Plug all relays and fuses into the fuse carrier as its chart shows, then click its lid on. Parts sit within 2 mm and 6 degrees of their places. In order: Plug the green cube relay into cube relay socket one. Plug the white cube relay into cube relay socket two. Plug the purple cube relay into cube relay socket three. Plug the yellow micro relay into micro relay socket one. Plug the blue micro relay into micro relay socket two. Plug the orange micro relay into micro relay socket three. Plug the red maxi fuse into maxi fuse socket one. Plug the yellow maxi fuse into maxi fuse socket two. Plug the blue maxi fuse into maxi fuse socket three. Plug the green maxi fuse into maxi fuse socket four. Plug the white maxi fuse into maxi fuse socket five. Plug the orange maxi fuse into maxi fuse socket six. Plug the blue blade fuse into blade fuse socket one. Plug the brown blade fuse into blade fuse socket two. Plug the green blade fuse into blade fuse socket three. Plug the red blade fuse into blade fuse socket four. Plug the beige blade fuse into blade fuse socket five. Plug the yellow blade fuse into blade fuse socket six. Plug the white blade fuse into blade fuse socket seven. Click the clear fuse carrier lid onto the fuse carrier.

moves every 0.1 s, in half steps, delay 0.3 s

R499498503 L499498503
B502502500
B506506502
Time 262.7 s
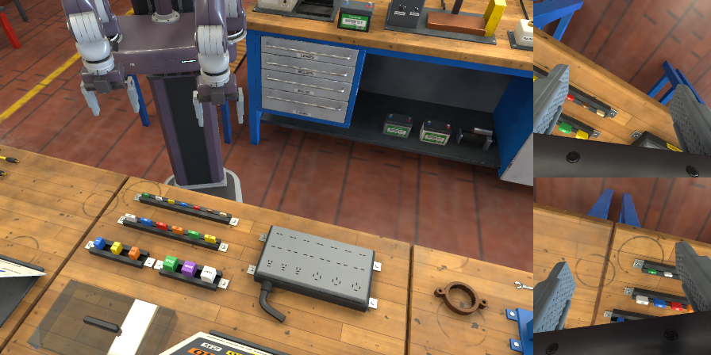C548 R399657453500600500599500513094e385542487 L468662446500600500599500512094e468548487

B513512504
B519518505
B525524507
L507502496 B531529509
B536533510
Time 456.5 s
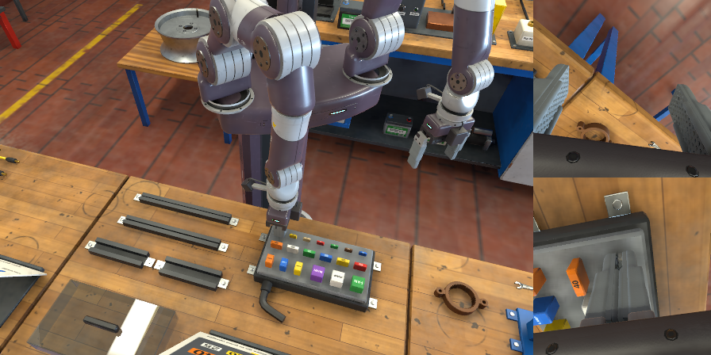C548 R509700383500600500529500596004e507573385 L600662409500600500596500529094e582544439

hold
R499496503
R499486503
R498474501500500500506
R497454499
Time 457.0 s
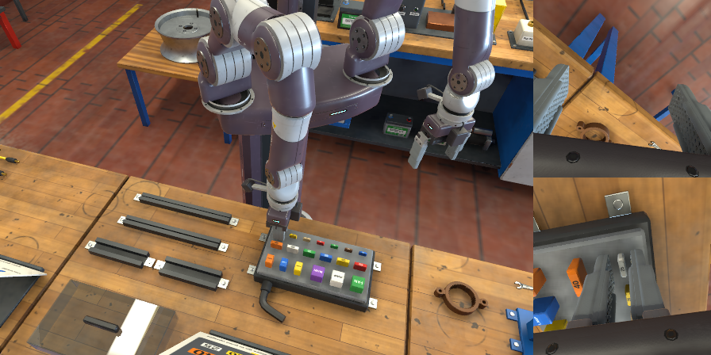C548 R509700382500600500529500596018e507573385 L600662409500600500596500529094e582544440

R494440497500500500510
R478444489
R459458479500500500515
R436476467
R414492456
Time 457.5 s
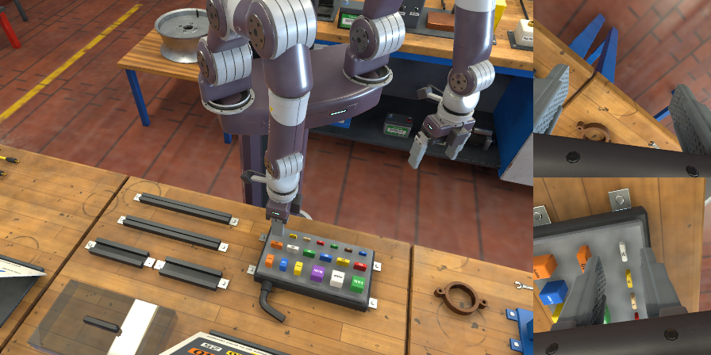C548 R508691382500600500528500596034e504565389 L600662409500600500596500529094e582544439

R404498450
R401500450
R401500450
R399500451
R399500451
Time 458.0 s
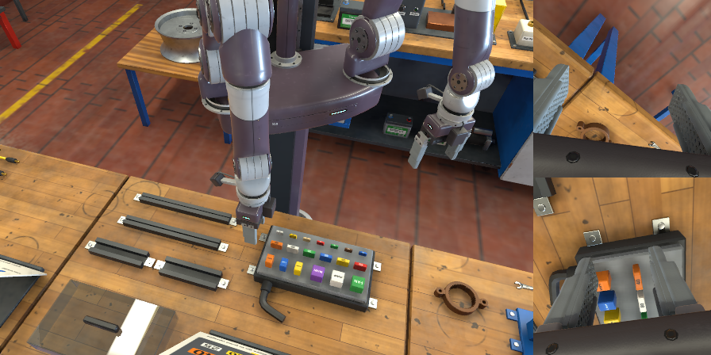C548 R491685372500600500528500596049e487560385 L600662409500600500596500529094e582544439

R401500450
R401500450
R402502451
R399500451
R402500451
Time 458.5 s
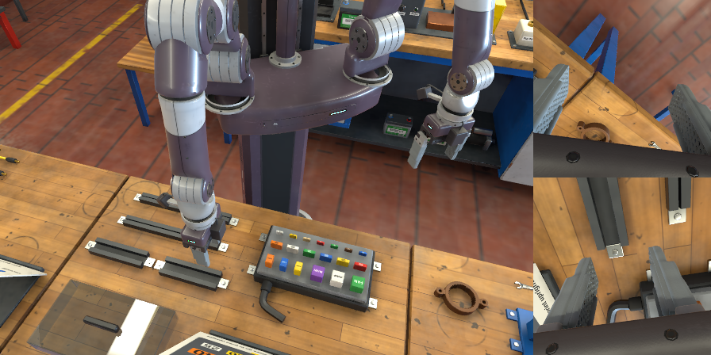C548 R465685358501600500528499596049e467563381 L600661409500600500596500529094e582544440

R402500451
R401500450
R401500450
R402502451
R408502453
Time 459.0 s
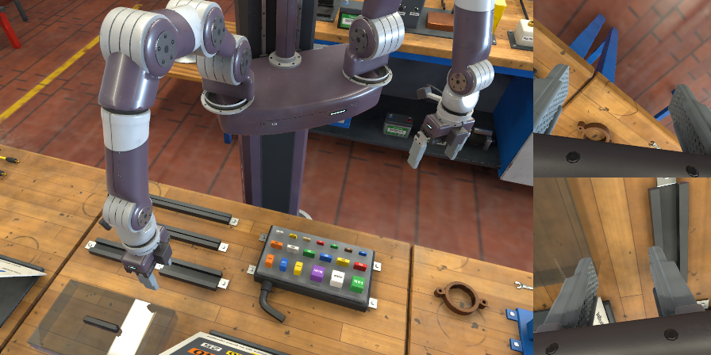C548 R439685344501600500528499596049e451570379 L600661409500600500596500529094e582544440

R415500458
R428498465
R443498472
R462500480499502503500
R478500489
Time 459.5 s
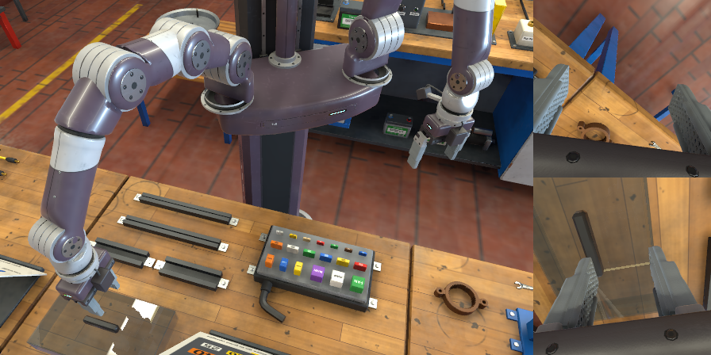C548 R412686330501600500528499596049e437585376 L599661409500600500596500529094e582544440

R491498496
hold
hold
hold
hold
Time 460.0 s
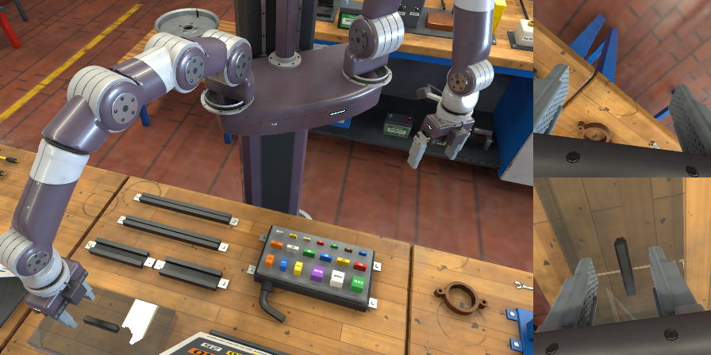C548 R405686326500600501529499596049e434590375 L600661409500600500596500529094e582544440

hold
R504496503
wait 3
R509504500500498500496
R519514497500498500484
R531530494
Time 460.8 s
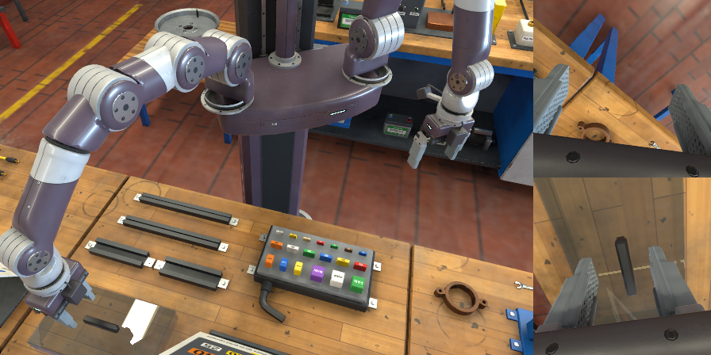C548 R405686326500600500529500596049e435590375 L600661409500600500596500529094e582544440

R536542491500500500494
R528546493
R517540498
R508530502
R504516503
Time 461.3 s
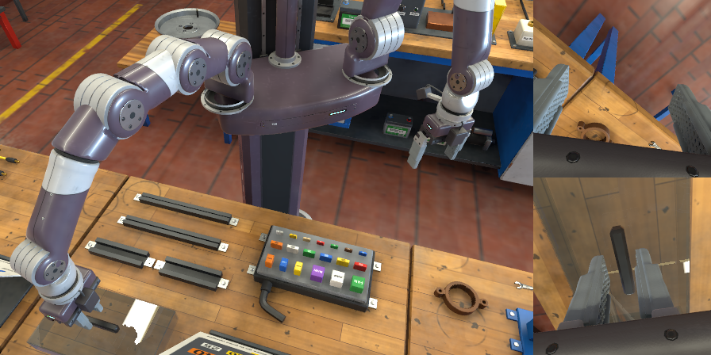C548 R411692324500600501528499596027e437594373 L600661409500600500596500529094e582544439

R501504502
R501500502
hold
R501498502498500501473
hold
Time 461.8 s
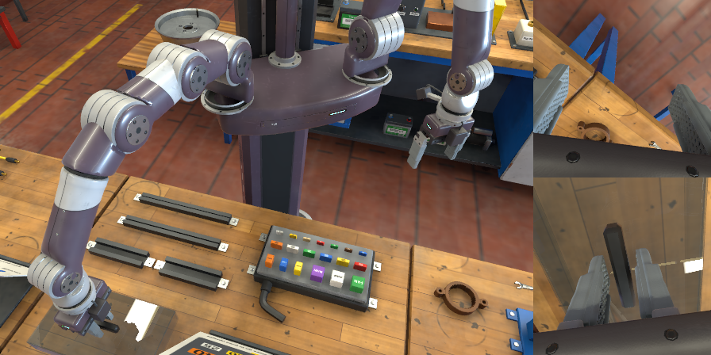C548 R413700323500600501528499596027e438599371 L599661409500600500596500529094e582544440

hold
R501496502500500500500
R501494502
R501484502
R501468502
R501444502
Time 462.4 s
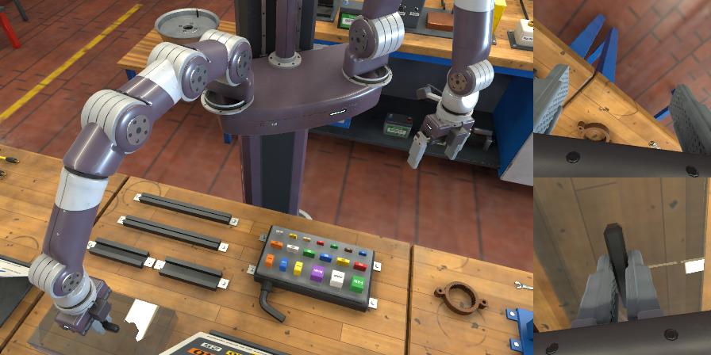C548 R413700323500600500528500596014e438599371 L600661409500600500596500529094e582544440

R503422505
R506414510
R512422518
R527440536
R539458554
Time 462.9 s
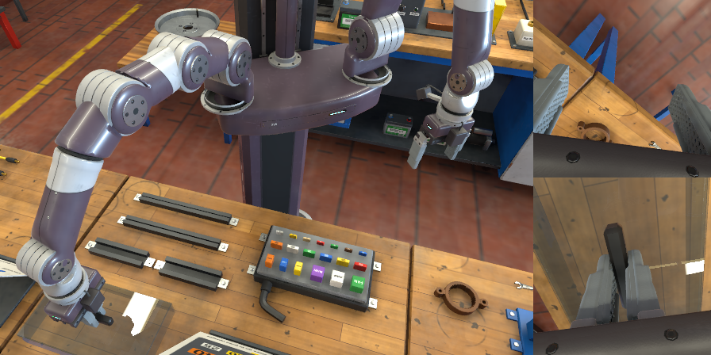C548 R413687324500600500528500596014e439590373 L600661409500600500596500529094e582544440

R551476572
R563488584
R566494589
R565496588
R568496577
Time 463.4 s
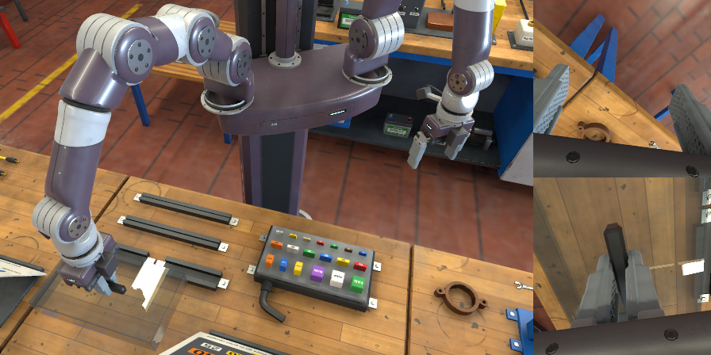C548 R422676336499600499528501596014e443571380 L600661409500600500596500529094e582544439

R572496563
R583496550
R597498543
R606498530
R611496523
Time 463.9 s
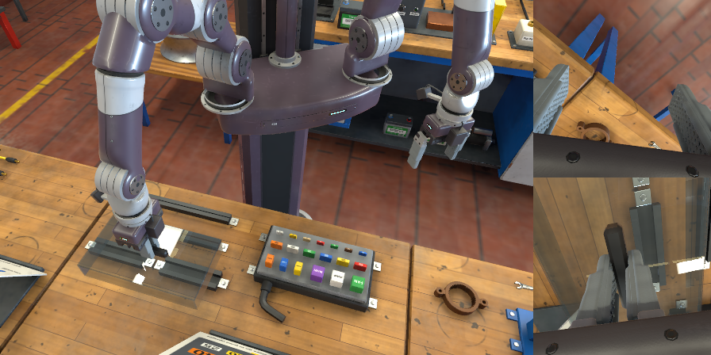C548 R440676356499600500528501596014e452559388 L600661409500600500596500529094e582544439

R613496515
R614498508
R613500506501500497500
R613498506
R613498506
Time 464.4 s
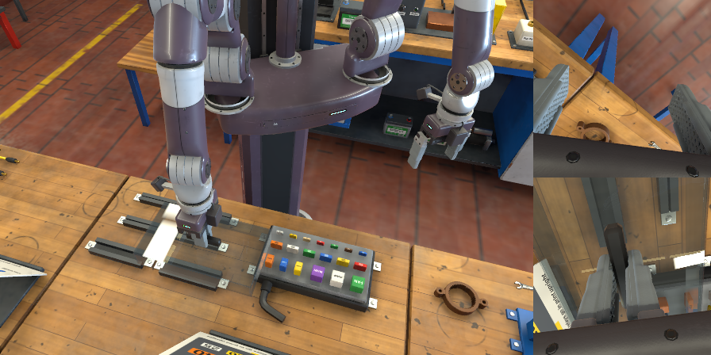C548 R472675362499600500529500596014e473555389 L600661409500600500596500529094e582544439

R612498504
R612498504
R612498504
R610498505
R610500505
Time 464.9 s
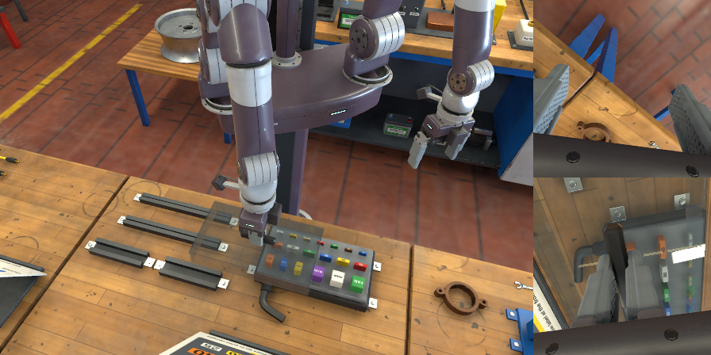C548 R499676363499600500529500596014e488555390 L600661409500600500596500529094e582544439

R596506504
R575516504
R548530503
R522538502
R505534502
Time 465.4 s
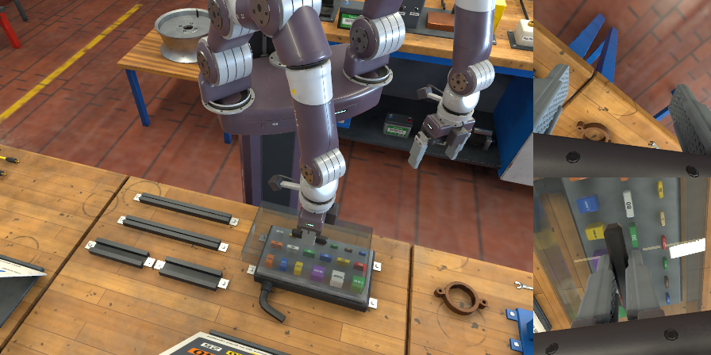C548 R526677364499600500529500596014e506559392 L600662409500600500596500529094e582544440

R501522502
R499510503
hold
hold
hold
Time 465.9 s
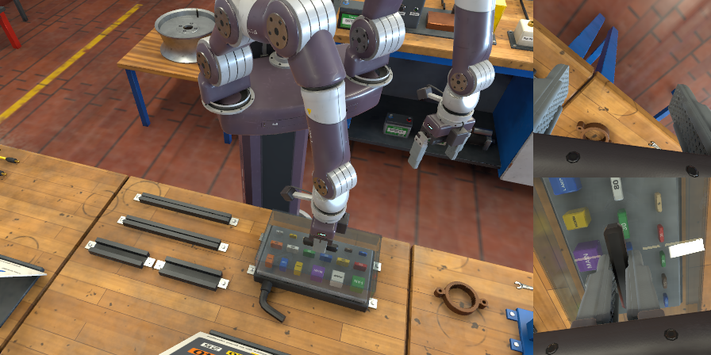C548 R531685364500600500529500596014e512566390 L600662409500600500596500529094e582544440

hold
hold
R496498500
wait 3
R497500502
R497504502
R497506504
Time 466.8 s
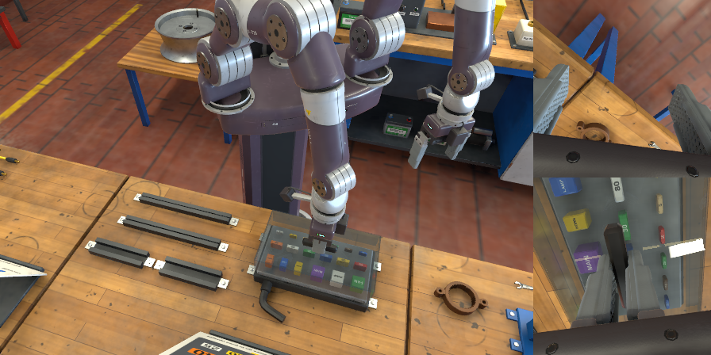C548 R531685364500600500529500596014e512566389 L600662409500600500596500529094e582544440

R499506503
R498506501
R498508501
R498508501
R499508503
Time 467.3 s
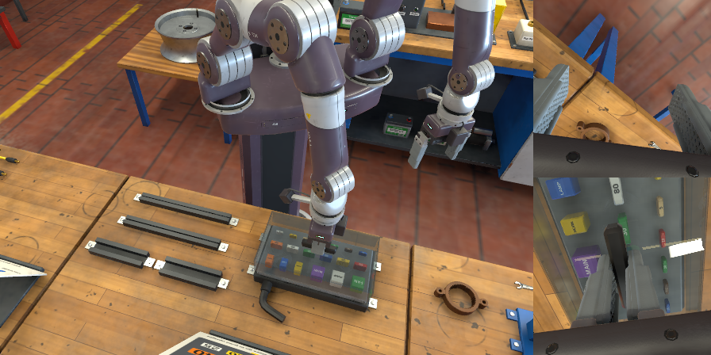C548 R530687364500600500529500596014e512568389 L600662409500600500596500529094e582544440

R499506503
R498506501
R498506501
R498508501
R499508503
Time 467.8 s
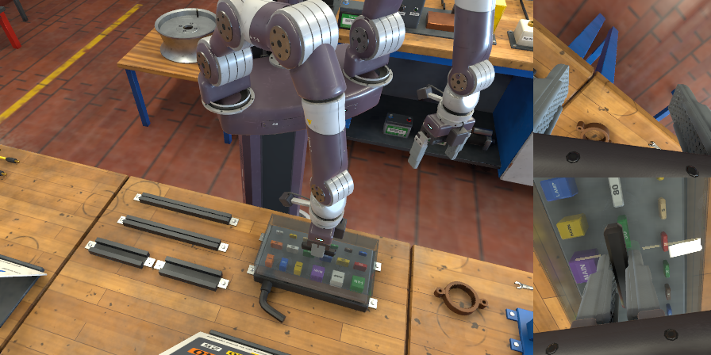C548 R531690364500600500529500596014e513570388 L600662409500600500596500529094e582544440

R498508501
R497510502
R497514502
R497516502
hold
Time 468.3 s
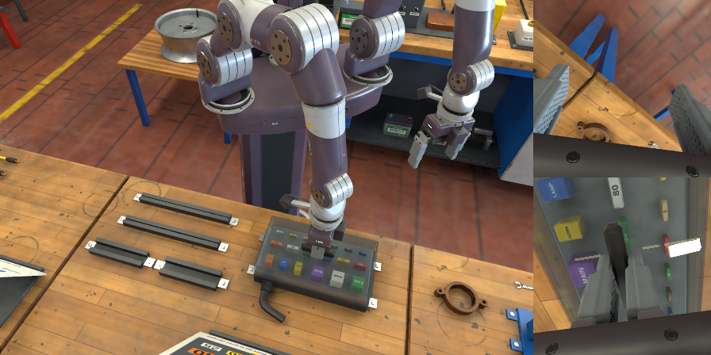C548 R531691364500600500529500596014e513571387 L600661409500600500596500529094e582544439

hold
R497506502
R498500501500500500513
R498498501
hold
R497498504
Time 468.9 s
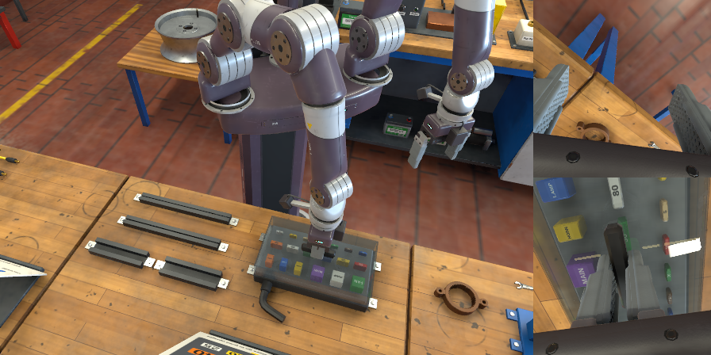C548 R531692364500600500528500596014e513572387 L600662409500600500596500529094e582544439

R497496504
R498488501
R498476501500500500518
R498458501
R497440504500500500532
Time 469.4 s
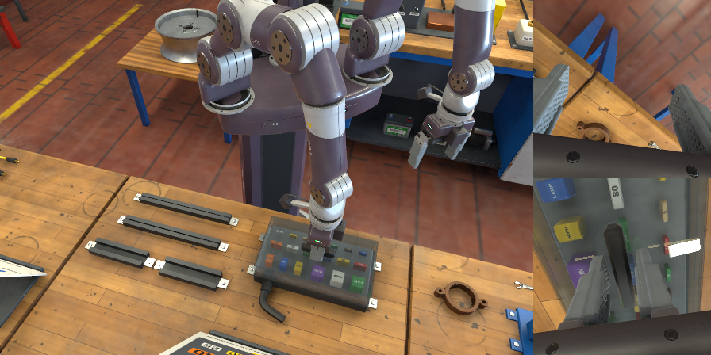C548 R530691364500600500528500596027e513571387 L600661409500600500596500529094e582544440

R493430513
R485426527500500500524
R476428543
R469434556
R467446564
